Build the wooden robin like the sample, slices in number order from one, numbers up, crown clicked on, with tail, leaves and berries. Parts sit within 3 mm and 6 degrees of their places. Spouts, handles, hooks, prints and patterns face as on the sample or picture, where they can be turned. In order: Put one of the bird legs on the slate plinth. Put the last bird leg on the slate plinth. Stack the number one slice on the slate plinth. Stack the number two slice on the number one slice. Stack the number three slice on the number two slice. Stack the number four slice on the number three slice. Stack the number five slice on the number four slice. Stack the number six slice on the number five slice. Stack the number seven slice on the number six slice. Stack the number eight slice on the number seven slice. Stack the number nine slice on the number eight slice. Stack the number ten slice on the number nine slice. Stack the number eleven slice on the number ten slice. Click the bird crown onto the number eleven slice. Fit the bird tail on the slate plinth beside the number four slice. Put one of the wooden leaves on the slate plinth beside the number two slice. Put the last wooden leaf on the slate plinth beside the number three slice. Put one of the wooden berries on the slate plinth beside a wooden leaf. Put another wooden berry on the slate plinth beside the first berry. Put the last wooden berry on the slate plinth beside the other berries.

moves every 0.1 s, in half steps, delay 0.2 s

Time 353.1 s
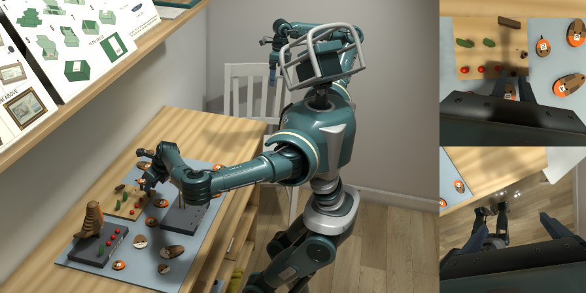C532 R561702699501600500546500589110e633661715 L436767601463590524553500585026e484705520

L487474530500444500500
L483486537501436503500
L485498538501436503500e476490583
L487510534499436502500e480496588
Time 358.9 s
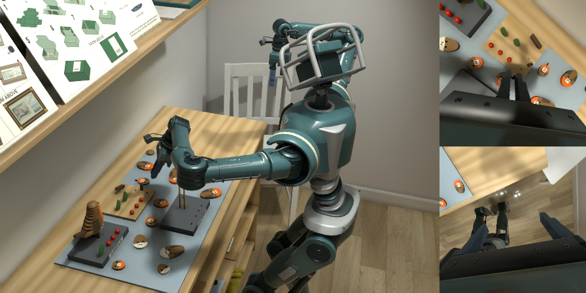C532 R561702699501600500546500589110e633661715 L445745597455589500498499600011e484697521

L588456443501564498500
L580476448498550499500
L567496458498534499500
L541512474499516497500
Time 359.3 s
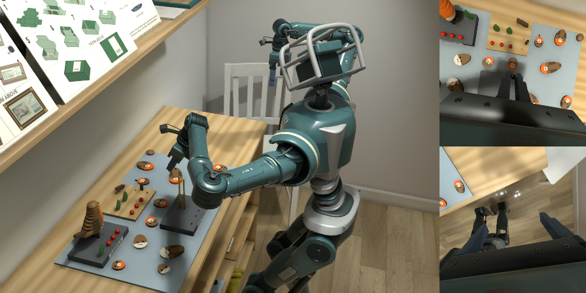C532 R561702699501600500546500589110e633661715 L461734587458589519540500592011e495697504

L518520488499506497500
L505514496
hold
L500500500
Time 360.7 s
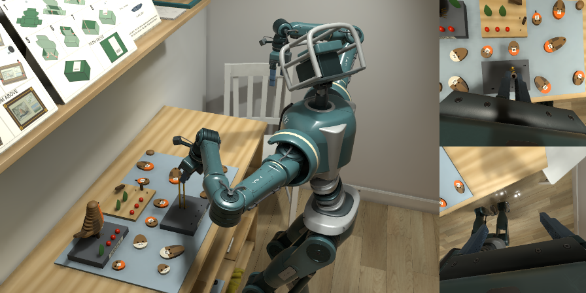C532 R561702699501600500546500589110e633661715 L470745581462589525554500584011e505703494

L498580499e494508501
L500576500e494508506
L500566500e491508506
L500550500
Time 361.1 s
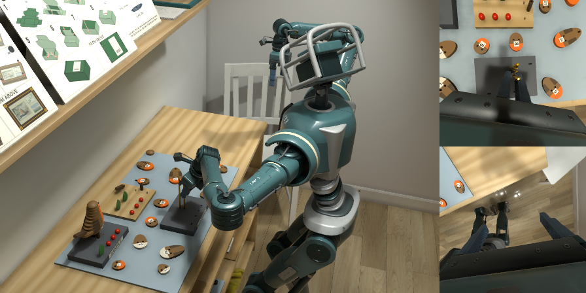C532 R561701699501600500546500589110e633660715 L470761581462589525554500584011e505705494

L500530500
L500514500
hold
hold
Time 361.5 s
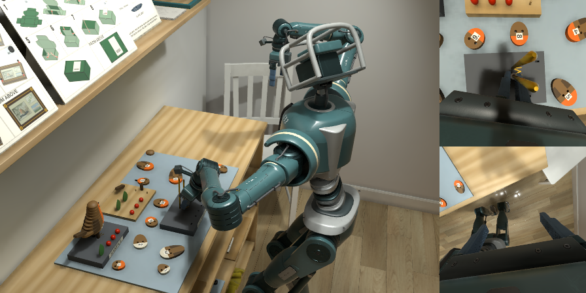C532 R561702699501600500546500589110e633661715 L470771581462589525554500584011e504706495

L500500500500498500510
L500500500500498500509
L500500500
hold
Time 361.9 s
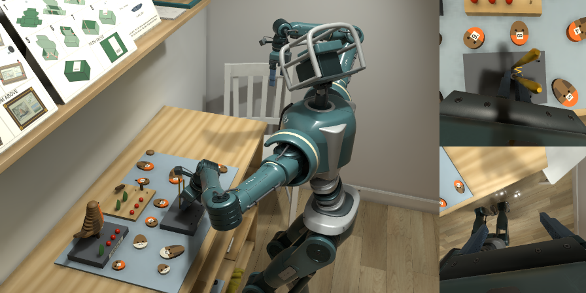C532 R561702699501600500546500589110e633661715 L470771581461589525554500584016e504706495

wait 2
L500476500500500500505
L500446500
L500412500
L499388502
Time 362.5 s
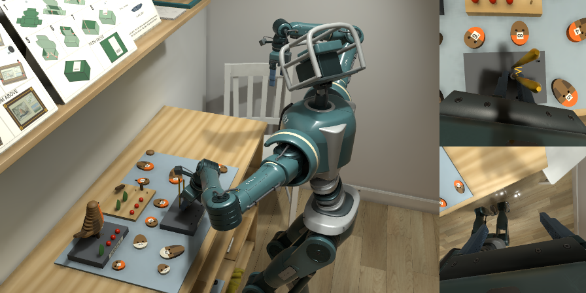C532 R561702699501600500546500589110e633661715 L470769581461589525553500585023e504706495

L499376502498502499500
L495376504498508499500
L477394516500526500500
L459422533500544500500
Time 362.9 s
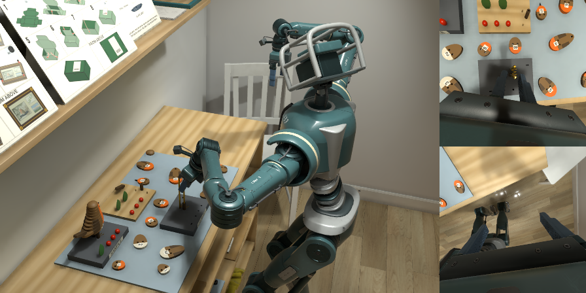C532 R561702699501600500546500589110e633661715 L470743581462589525554500584025e505701494

L439460548500558500500e465478534
L427496555500566500500
L425522556500568500500
L428538553500568500500
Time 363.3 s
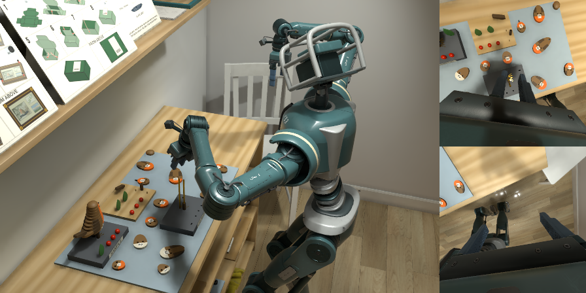C532 R561701699501600500546500589110e633661715 L460729588472589536580500561025e498697501

L431550553502568501500
L435558548502568501500
L440564544500568500500
L442568541500568500500
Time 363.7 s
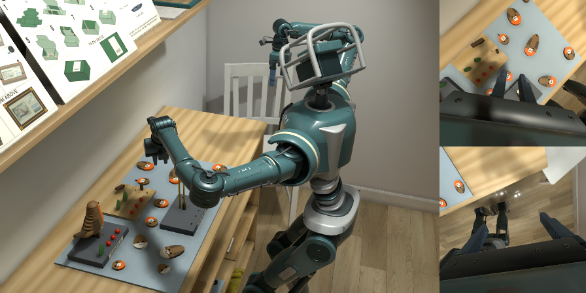C532 R561702699501600500546500589110e633661715 L447736598490589544598500521025e490698510

L445574540500568500500
L449578533502564501500
L461574527501550503500
L472568517499532502500
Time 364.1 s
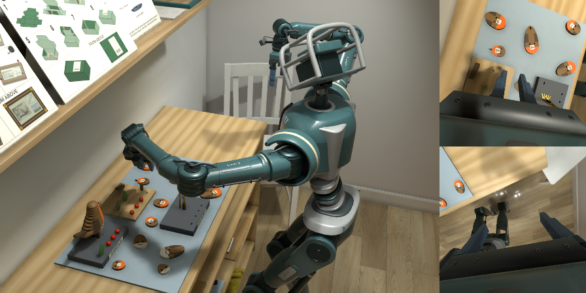C532 R561702699501600500546500589110e633661715 L433752609516589543594500466025e478706537

L484552509499516502500
L493536503
L498518499
L498506499
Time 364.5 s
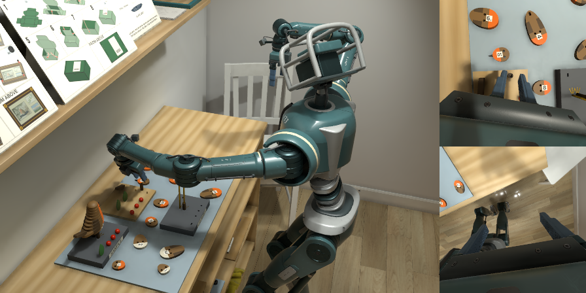C532 R561702699501600500546500589110e633661715 L428764612524589539585501447025e476711548

hold
hold
hold
L498518499
L497538498499498502500
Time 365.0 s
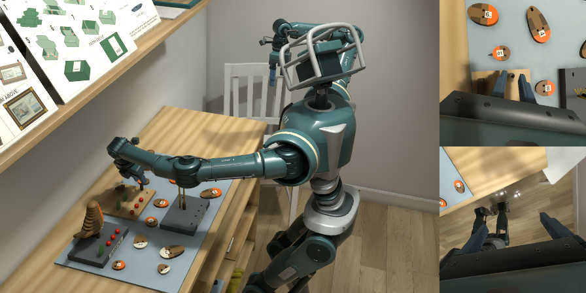C532 R561702699501600500546500589110e633661715 L427766612523589539585501447025e476712549

L498542499
L500530500
hold
L500504500
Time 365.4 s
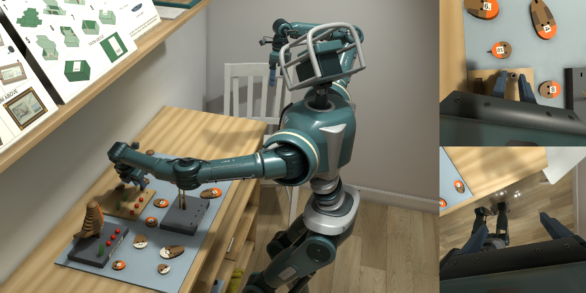C532 R561702699501600500546500589110e633661715 L427773612522590538585501448025e477715549

hold
hold
hold
L500500500500500500483
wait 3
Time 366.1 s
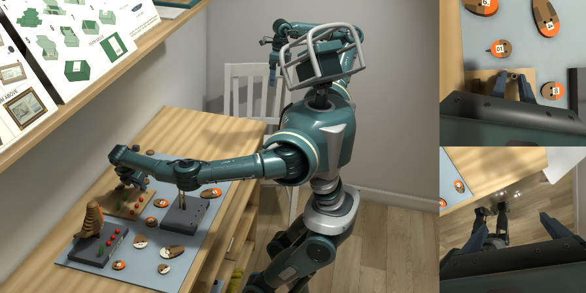C532 R561702699501600500546500589110e633661715 L427774612522590538585501448024e477715550

hold
hold
hold
L500500500500500500490
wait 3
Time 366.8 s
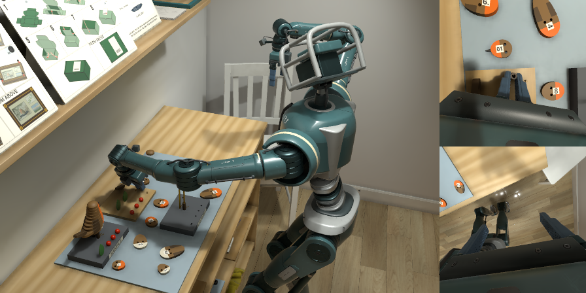C532 R561702699501600500546500589110e633661715 L427774612522590538585501448011e477715550

hold
L502478497500502500500
L506456494500506500500
L523436484500524500500
L540430472500542500500e499462473
L553430461500556500500
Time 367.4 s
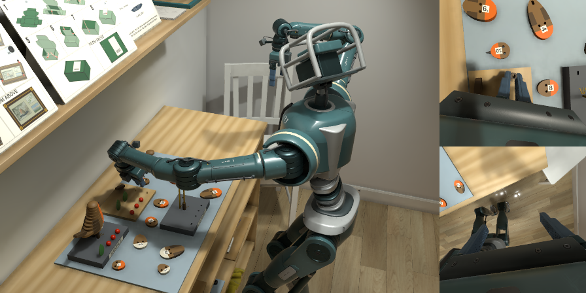C532 R561702699501600500546500589110e633661715 L428768611523590537583502444011e477713548

L558434457501564498500
L562438454499568497500
L562440454498568499500
L562444450498568499500
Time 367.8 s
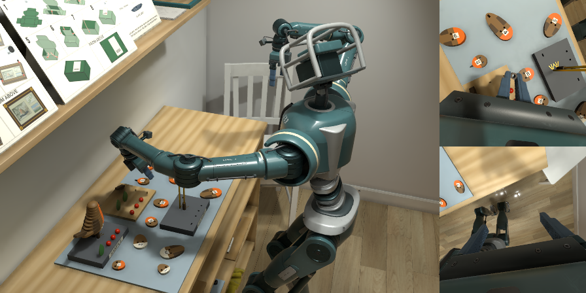C532 R561702699501600500546500589110e633661715 L439753603536590525553503415011e477706541

L562444450499568497500
L563446448501568498500e509460468
L562452450500566500500e516442465
L558462452498550499500e520444463
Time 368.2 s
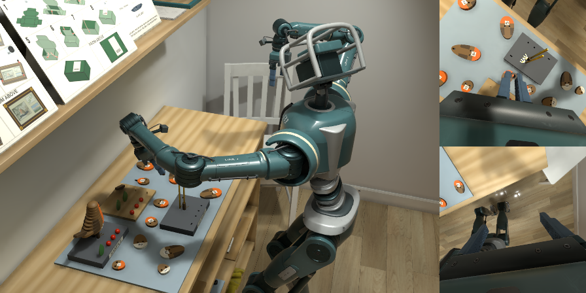C532 R561702699501600500546500589110e633661715 L453741592543590504506502400011e478701535

L551474459499534497500e520462463
L534494474499518497500e514474476
L518510488e509486487
L505510496e502496497
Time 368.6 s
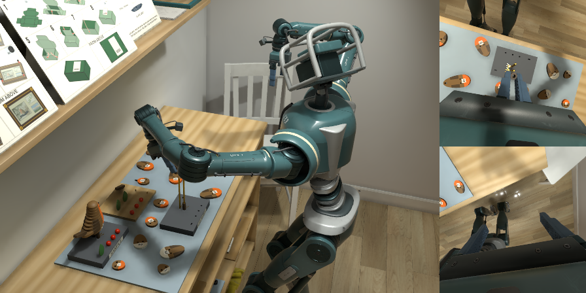C532 R561701699501600500546500589110e633661715 L464734583541591490473502404011e482690527

hold
hold
hold
hold
L502514501
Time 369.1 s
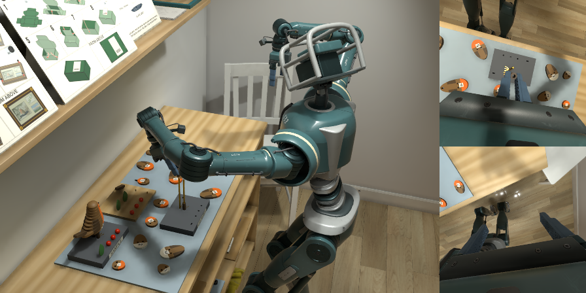C532 R561702699501600500546500589110e633661715 L466736582542590489472501404011e483689525

L502528501502502501500
L502538501
L500546500
L500562500
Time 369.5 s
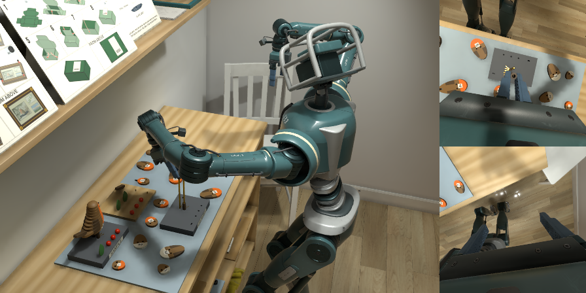C532 R561702699501600500546500589110e633661715 L466741582541590489471502404011e483691525

L500574500
L500580500
L500580500500500500500
L500574500e494524508
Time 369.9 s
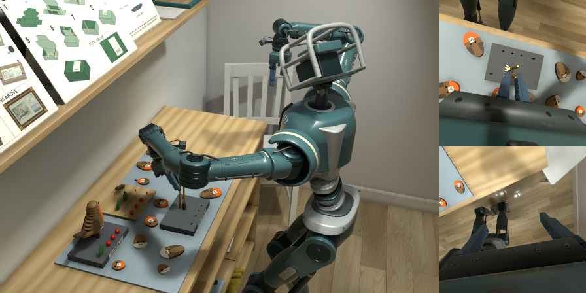C532 R561702699501600500546500589110e633661715 L466756582541590489471502404011e482697525

L500566500e495516511
L500548500
L500530500
L500512500
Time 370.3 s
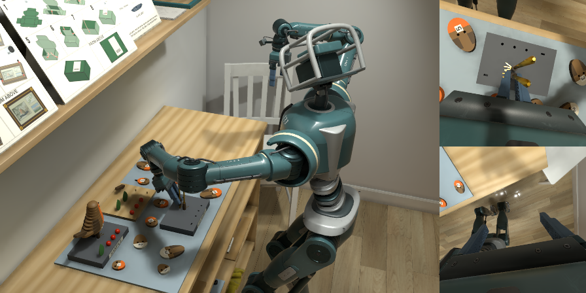C532 R561702699501600500546500589110e633661714 L466769582542590489471501404011e481700527

L500504500
hold
hold
L500500500500500500510
L500500500500500500509
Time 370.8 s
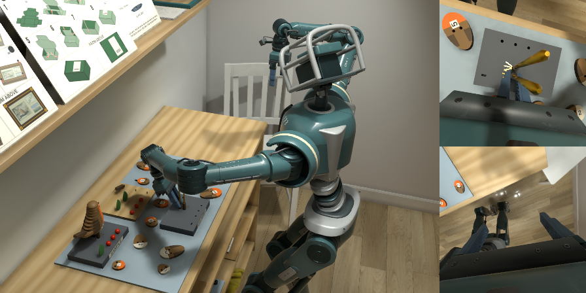C532 R561702699501600500546500589110e633661714 L466771582541590489471502404011e481702527

hold
hold
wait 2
L500476500500500500534
L500448500
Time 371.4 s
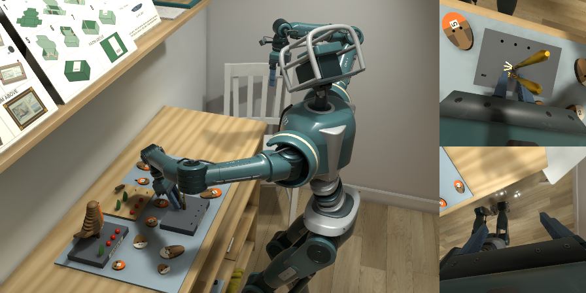C532 R561702699501600500546500589110e633661714 L466771582541590489471502404020e481702527

L500414500
L500392500
L500378500e509456494
L499378494498498499500e511454495
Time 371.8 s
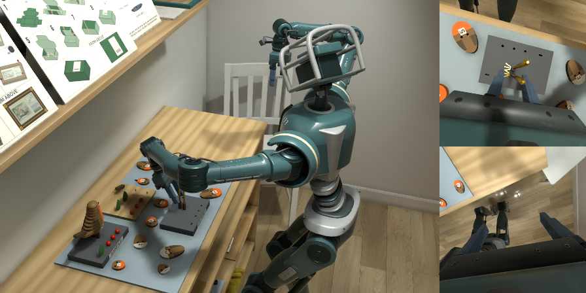C532 R561702699501600500546500589110e633661714 L466758582541591489471502404044e482696525

L498398474498492499500e514466483
L496426449499484497500e523480462
L490468417499474497500e532504437
L487504393498466499500e544520419
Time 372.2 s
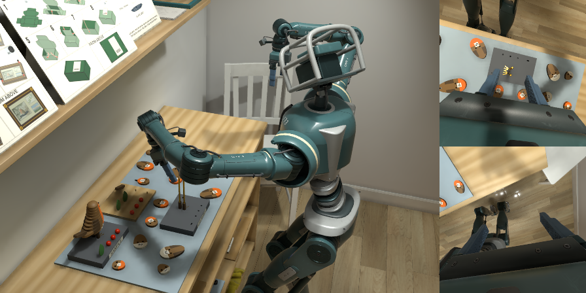C532 R561702699501600500546500589110e633661714 L466736580541590490473501404054e484690523

L488532384498462499500
L490548388501462498500
L490560392499462497500
L489566394499462497500
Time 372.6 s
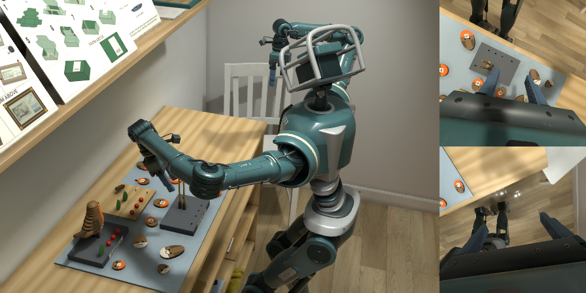C532 R561702699501600500546500589110e633661714 L463735559544590500497502400054e493693508

L488570396498462499500
L488574399498462499500
L489578404498462499500
L491576412500466500500
